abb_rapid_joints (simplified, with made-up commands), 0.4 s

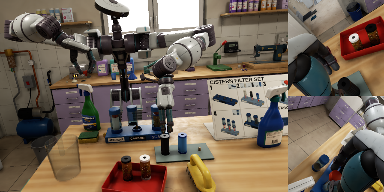R joints 136 54 -109 109 139 -62 -62, 587 -126 352, 5 9 -100, -24 97 7, 21, tips 21 35 153, 30 77 155, 6 75 154. L joints 115 47 -109 92 62 -53 61, 846 239 142, 0 -1 -100, -100 -2 0, 46, tips 21 -25 153, 30 -91 155, 6 -91 154. Torso joints 511. Base. Camera 1613 166 522, -95 0 -31, 2 100 -7
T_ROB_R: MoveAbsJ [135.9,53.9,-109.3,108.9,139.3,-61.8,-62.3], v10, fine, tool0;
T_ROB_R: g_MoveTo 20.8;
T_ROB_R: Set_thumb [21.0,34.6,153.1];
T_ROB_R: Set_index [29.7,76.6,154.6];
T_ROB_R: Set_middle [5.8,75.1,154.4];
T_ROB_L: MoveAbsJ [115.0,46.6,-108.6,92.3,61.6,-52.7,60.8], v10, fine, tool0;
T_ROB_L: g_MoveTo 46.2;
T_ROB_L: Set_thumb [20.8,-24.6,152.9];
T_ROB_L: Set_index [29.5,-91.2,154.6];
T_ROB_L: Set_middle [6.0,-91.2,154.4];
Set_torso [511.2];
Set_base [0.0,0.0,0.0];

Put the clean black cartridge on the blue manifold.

T_ROB_R: MoveAbsJ [135.6,53.9,-109.4,108.8,139.4,-61.8,-62.5], v10, fine, tool0;
T_ROB_R: g_MoveTo 5.5;
T_ROB_R: Set_thumb [21.3,42.1,152.0];
T_ROB_R: Set_index [29.3,72.4,153.5];
T_ROB_R: Set_middle [6.1,71.9,153.2];
T_ROB_L: MoveAbsJ [113.5,45.9,-109.5,91.3,60.4,-51.1,61.7], v50, fine, tool0;
T_ROB_L: g_MoveTo 46.5;
T_ROB_L: Set_thumb [20.9,-24.7,153.0];
T_ROB_L: Set_index [29.5,-91.4,154.6];
T_ROB_L: Set_middle [6.0,-91.6,154.4];
Set_torso [512.1];
Set_base [-0.1,0.0,0.0];
